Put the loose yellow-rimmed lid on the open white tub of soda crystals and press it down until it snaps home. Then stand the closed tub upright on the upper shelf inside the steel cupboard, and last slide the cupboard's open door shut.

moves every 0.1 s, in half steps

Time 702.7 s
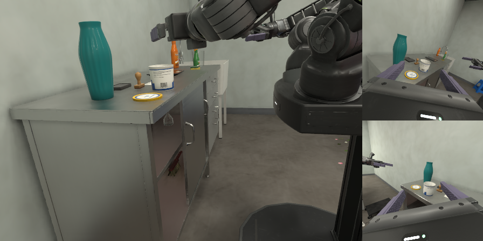C518 R563496531409507459459467585110e682459507 L497495410467507594594497534110e592448340

hold
R487502494501500497500
R465506483502500492500
R443512471503498483500
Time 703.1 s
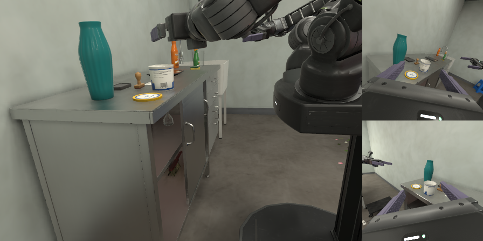C518 R557497529410512459457468585110e681457508 L497496410467507594594497534110e592448340

R423514462506498480500
R412516457506500477500
R409518457506500477500
R408518455506500477500
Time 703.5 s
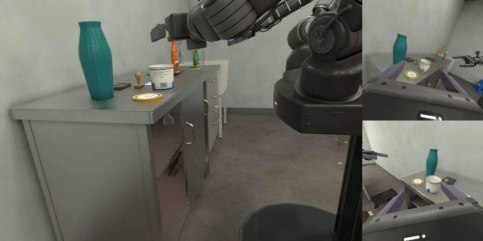C518 R538501519414530459451472582110e670448516 L497496410467507594594497534110e592448340

R408516455505500475500
R411516456505500475500
R411516456506500477500
R412516453506498477500
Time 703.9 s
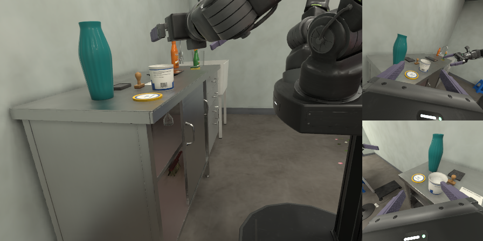C518 R518505509422548459445479581110e649437522 L496496410467507594594497534110e592448340

R413516452506498477500
R414516449507500474500
R415516448507500474500 L501498502
R417516447507500474500
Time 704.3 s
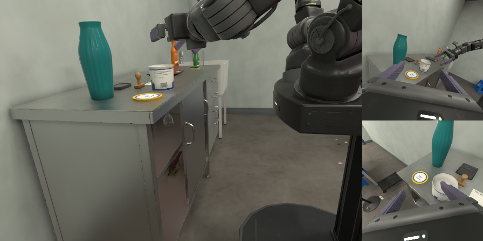C518 R499509497434564461440486579110e623429520 L496496410467507594594496534110e592448340

R419516446507498474500
R419516446507498474500
R421518445509500473500e384510447
R422522446509500473500e384520437
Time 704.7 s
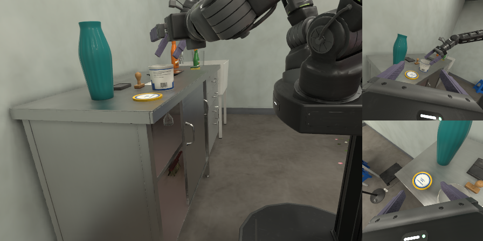C518 R480513485450579464437495578110e597430511 L496496410467507594594496534110e592448340

R424528447508500476500e388532435
R429540451510500479500
R435552452512500482500
R442558452512500485500
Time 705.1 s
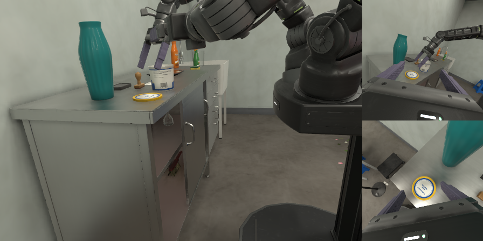C518 R464523473465589471436500577110e573440497 L496496410467507594594496534110e592448340

R448560457510500486500
R459552467508500490500
R471538478506500494500
R485518488503500498500
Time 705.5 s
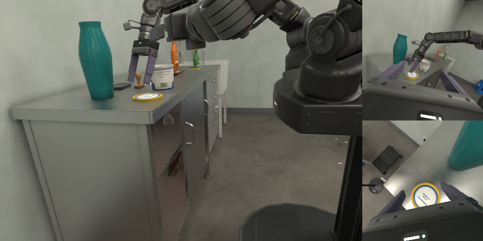C518 R456534466473593477436501577110e559454487 L496496410467507594594496534110e592448340

R495504496
R501498502
hold
hold
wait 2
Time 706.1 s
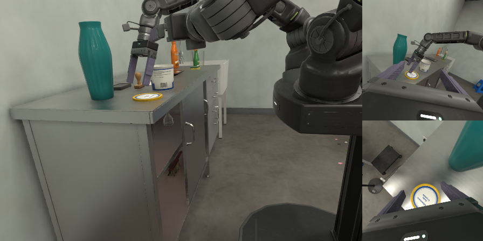C518 R455534466472593477436500577110e558455487 L496496410467507594594496534110e592448340

R504494502
hold
hold
R501502502502500499500
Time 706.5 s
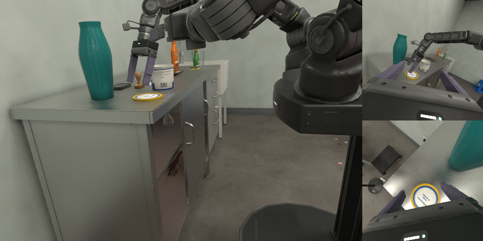C518 R456534466472593477436500577110e558455487 L496496410467507594594496534110e592448340

R502522499504500495500
R501544497506500491500
R499550498507500493500
R502544499506500494500
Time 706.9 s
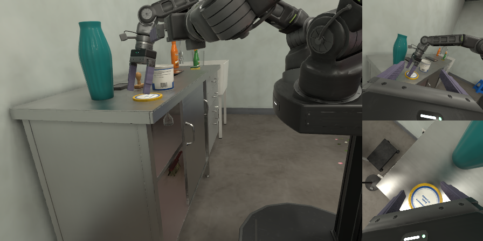C518 R455543465478596481436500577110e554461484 L496496410467507594594496534110e592448340

R504534499
R507526503502500499500
R510514508
R514502510
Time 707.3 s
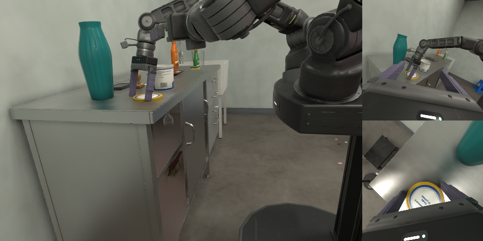C518 R456548466479596482436500577110e553463483 L496496410467507594594496534110e592448340

hold
R505498504
R504500502
R503498501500502500492
R503498501
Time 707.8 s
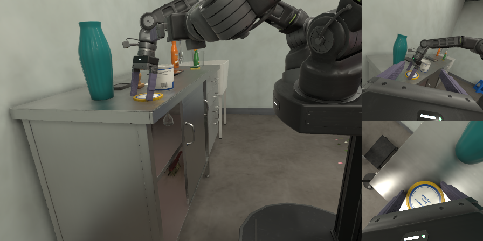C518 R457548467479596483437500577110e554461484 L496496410467507594594496534110e592448340

hold
hold
hold
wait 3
R504476502
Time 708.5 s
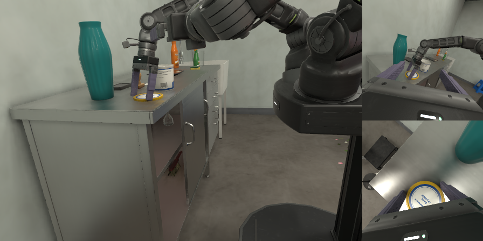C518 R457548467479596483437500578108e554461484 L496496410467507594594496534110e592448340

R505450504
R507426507
R510412508
R512404514
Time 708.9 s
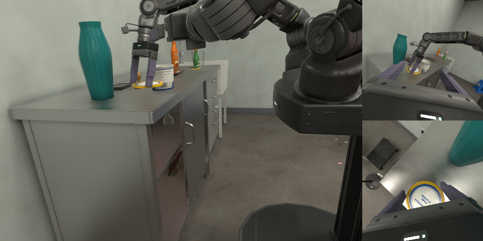C518 R458533468478596483437500578108e557456485 L496496410467507594594496533110e592448340

R516408525
R523430550
R529454574
R534478588
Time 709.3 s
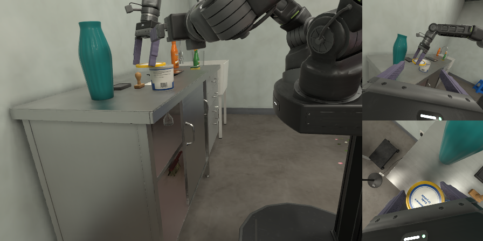C518 R462518478478596483437500578108e562450490 L496496410467507594594496533110e592448340

R535494594
R535500597
R535500594500498500500
R534500588
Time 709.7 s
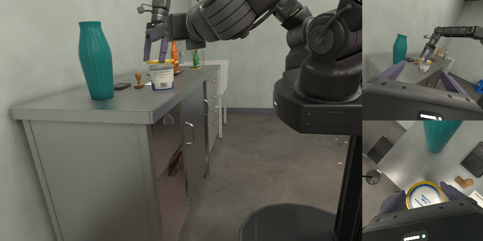C518 R470517499478596482436500577108e568444500 L496496410467507594594496533110e592448340

R530500583
R523500564
R516500542
R510500519
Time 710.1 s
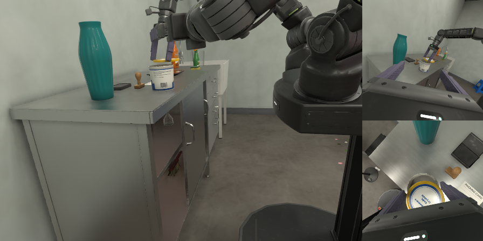C518 R475518513479596482436500577108e571443506 L496496410467507594594496534110e592448340

hold
R503498501
hold
R500498500
R492500491
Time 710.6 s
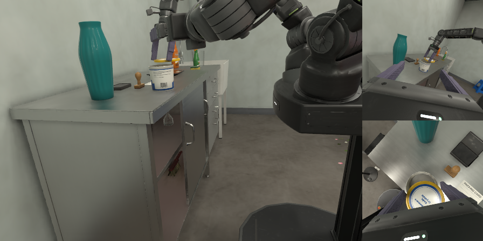C518 R475518514479596482436500577108e571443506 L496496410467507594594496534110e592448340

R481502482
R474502474
R474502474
R482506480
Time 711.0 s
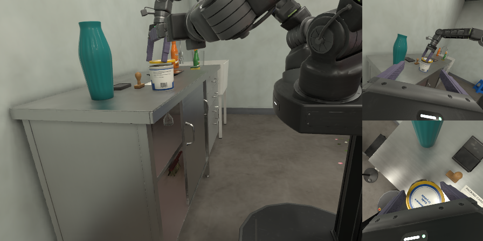C518 R469518509479596483436500577108e566446503 L496496410467507594594496534110e592448340

R490508488
R497510495
R502512499500500500510
hold
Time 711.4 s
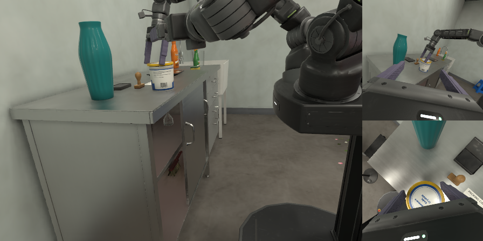C518 R468521507479596483436500577108e565448503 L496496410467507594594496534110e592448340

R501502502
R504502502
R507506503
R509504506
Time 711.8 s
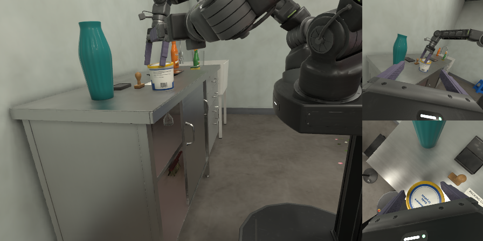C518 R468522507479596483436500577110e565448503 L496496410467507594594496534110e592448340

R511500510
R510498508
R506496506
R500494500
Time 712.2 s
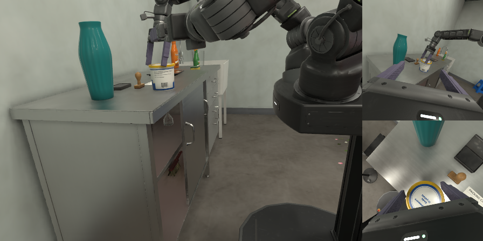C518 R469522508479596483436500577110e566447503 L496496410467507594594496534110e592448340

R495488496
R497474495498500501500
R502464499496500505460
R512472507490496511460
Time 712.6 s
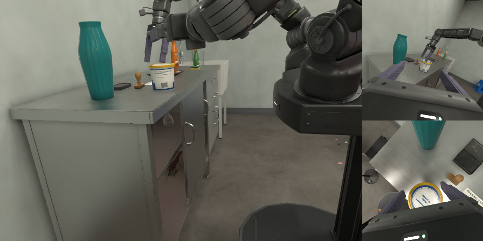C518 R468517507477596481436500577110e567446503 L496496410467507594594496534110e592448340

R519486514483490518460
R522494519480488520500
R523496516478490521460
R518498512483492518465
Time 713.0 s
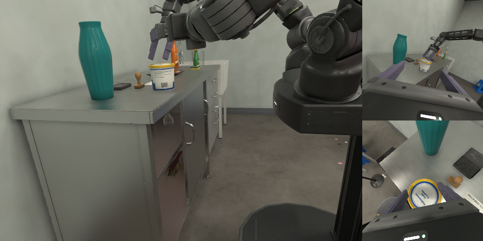C518 R472516510466588466430500572088e576441512 L496496410467507594594496533110e592448340

R514498510489494512500
R508498504494498506500
hold
hold
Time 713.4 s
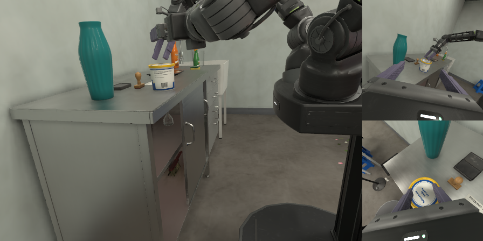C518 R474516511462584461429500570062e579440515 L496496410467507594594496534110e592448340

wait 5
R503500501
hold
R503500501
hold
hold
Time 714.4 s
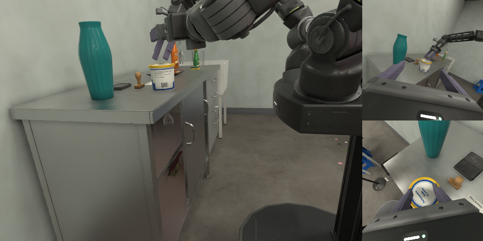C518 R474516511462584461429500570062e579440515 L496496410467507594594496534110e592448340

R502508499
R502518499
R500520500
R500516500
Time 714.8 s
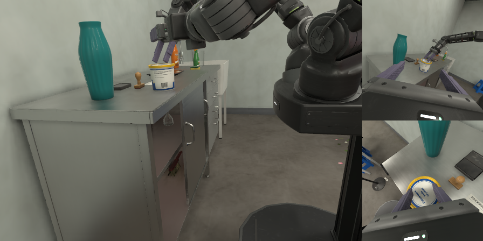C518 R474519511462584461429500570062e578440515 L496496410467507594594496534110e592448340

R502516499
R503518501
R503524501
R503528501
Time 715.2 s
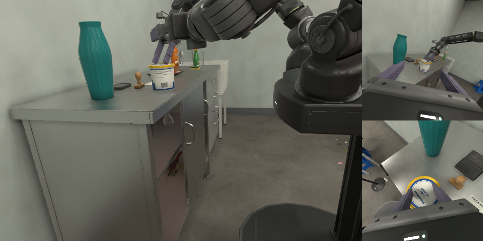C518 R474520511461583461429499570062e578441516 L497495410467507594594496534110e592448340

R503528501
hold
hold
R505508504501498497540
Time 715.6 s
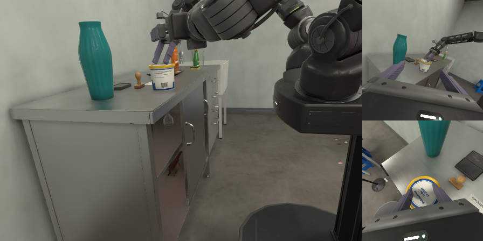C518 R474520511461583461429500570062e578441516 L497496410467507594594497534110e592448340

R509488511501498497540
R521478525494498506540
R532476538484496515540
R540492546479494519540
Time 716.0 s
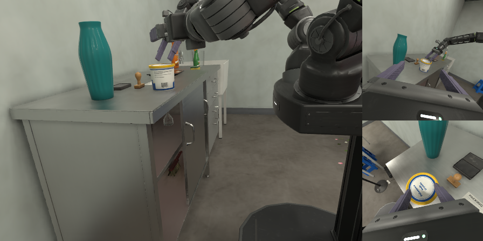C518 R478517517457577453427500568075e583440520 L496496410467507594594496533110e592448340

R540510546475492521539
R537520545477492523500
R534526540475494521500
R525532527475494521500
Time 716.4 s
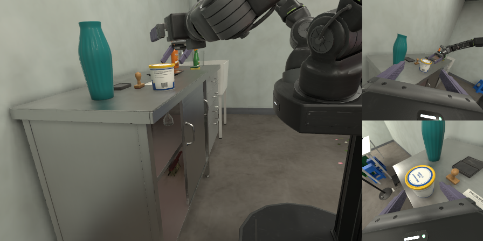C518 R486522526449560438423500564109e587443530 L496496410467507594594496534110e592448340

R514534515479494519500
R506530506483496514500
R503520501489498509500
R502510499494498506500
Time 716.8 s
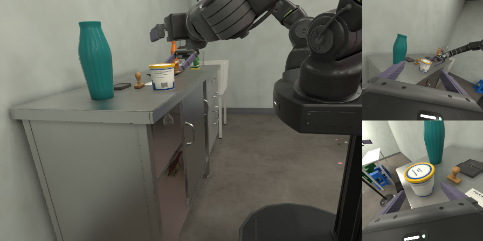C518 R487528528445547431422500562110e584450537 L496496410467507594594496534110e592448340

hold
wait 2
R503498501
hold
R497504492
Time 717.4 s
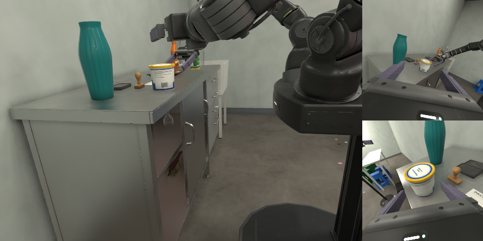C518 R487528528445546430421500562110e584450537 L496496410467507594594496534110e592448340

R486514478
R477522465
R473526458
R471524459
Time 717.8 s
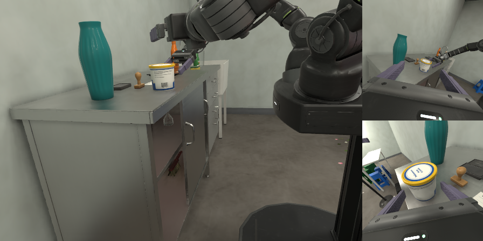C518 R482533521445546430421500562110e580452536 L496496410467507594594496534110e592448340

R474522464
R479520468
R480518470
R481516474502502499500
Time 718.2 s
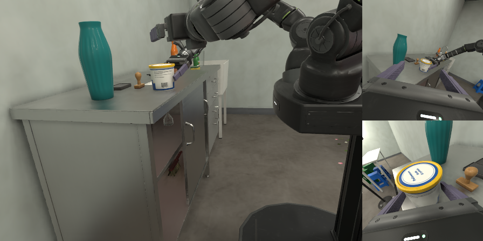C518 R476538513445547430421500562110e576455535 L496496410467507594594496534110e592448340

R483514478
R490508485500500500500
hold
R502500499
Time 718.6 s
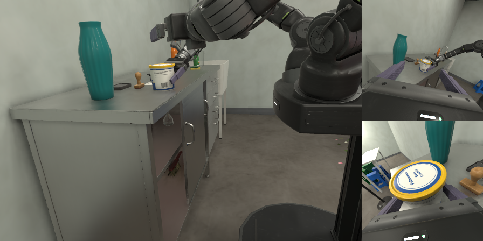C518 R473540510445547431421500562110e574456534 L496496410467507594594496534110e592448340

R502498499500500500488
hold
hold
hold
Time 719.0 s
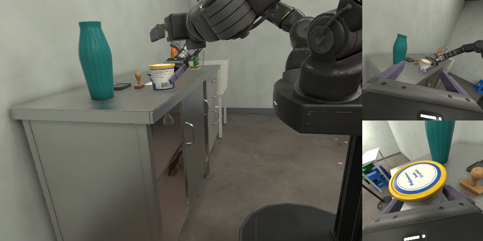C518 R473540510446547431421500562102e573456534 L496496410467507594594496534110e592448340

hold
hold
R512480500
R526464495500502500496
R547464484499504503500
